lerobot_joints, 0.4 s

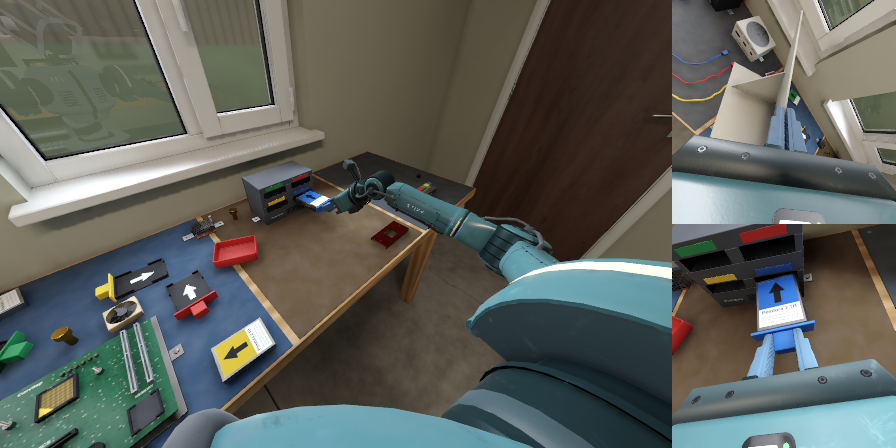R joints 48 51 -45 84 -113 44 -4, 648 -305 66, 73 32 -61, 40 -92 0, 27. L joints 71 132 -27 110 -69 80 56, 245 545 437, 71 27 -65, 66 -56 50, 2. Torso joints 322. Base. Head -28 38. Camera 106 -40 463, 70 -37 -62, -47 -88 0
{"right_j1.pos": 47.8, "right_j2.pos": 51.2, "right_j3.pos": -45.1, "right_j4.pos": 83.9, "right_j5.pos": -113.2, "right_j6.pos": 43.8, "right_j7.pos": -3.5, "right_grip.pos": 24, "left_j1.pos": 71.2, "left_j2.pos": 131.7, "left_j3.pos": -26.8, "left_j4.pos": 110.5, "left_j5.pos": -69.3, "left_j6.pos": 80.2, "left_j7.pos": 55.9, "left_grip.pos": 2, "t1.pos": 322.3, "forward.pos": 0.0, "left.pos": 0.0, "turn_left.pos": 0.0, "pan.pos": -27.9, "tilt.pos": 38.1}

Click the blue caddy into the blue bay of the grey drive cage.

{"right_j1.pos": 47.6, "right_j2.pos": 50.0, "right_j3.pos": -45.2, "right_j4.pos": 83.8, "right_j5.pos": -117.0, "right_j6.pos": 42.7, "right_j7.pos": 0.1, "right_grip.pos": 1, "left_j1.pos": 71.3, "left_j2.pos": 131.7, "left_j3.pos": -26.8, "left_j4.pos": 110.4, "left_j5.pos": -69.1, "left_j6.pos": 80.1, "left_j7.pos": 56.0, "left_grip.pos": 0, "t1.pos": 322.4, "forward.pos": 0.0, "left.pos": -0.1, "turn_left.pos": 0.0, "pan.pos": -27.9, "tilt.pos": 38.1}
